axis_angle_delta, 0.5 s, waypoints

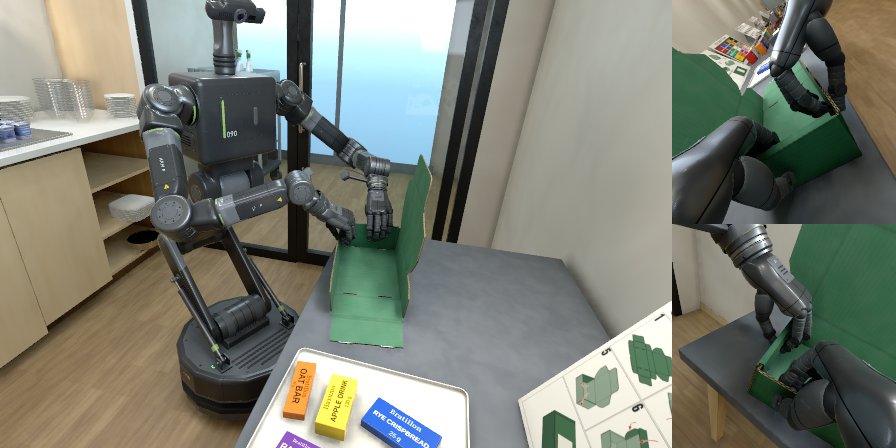R 453 48 54, -16 27 -95, 73 68 7, 0, tips 16 42 123, 20 54 125, 5 53 124, -12 55 120, -27 56 109. L 501 137 42, 14 -16 -98, -64 74 -21, 4, tips 15 -40 122, 22 -58 124, 4 -61 124, -12 -64 121, -27 -66 109. Base. Camera 1058 -705 557, -57 69 -43, 75 66 5

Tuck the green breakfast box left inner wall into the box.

right position: -6.1 -1.5 -0.1; rotation: 0.00 0.03 -1.00 6.8; thumb: 0.2 2.0 -0.9; index: 0.0 -1.5 -0.7; middle: 0.0 -0.4 -0.2; ring: 0.0 0.1 0.0; little: 0.0 0.1 0.0
left position: -5.0 -2.2 0.0; rotation: 0.02 -0.02 -1.00 6.8; gripper: 0.0; thumb: 0.0 -1.5 -0.6; index: -0.1 1.1 -0.5; middle: 0.0 0.5 -0.2; ring: 0.0 0.0 0.0; little: 0.1 0.2 0.0
base: 0.0 0.0 0.0
